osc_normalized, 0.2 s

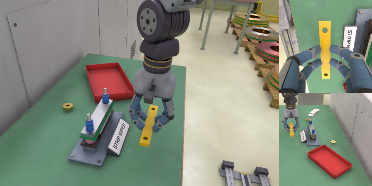R 610 -240 78, 1 0 -100, 100 -1 1, 16, tips 18 -16 146, 18 16 146, -18 16 146, -18 -16 146. Base. Camera 578 185 433, 12 -83 -54, -98 -19 6

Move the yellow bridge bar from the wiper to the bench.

[0.004, -0.002, -0.219, 0.000, 0.000, 0.000, 0.97, 0.000, 0.000, 0.000, 0.000, 0.000, 0.000, 0.000, 0.000, 0.000, 0.000, 0.000, 0.000, 0.000, 0.000, 0.000]
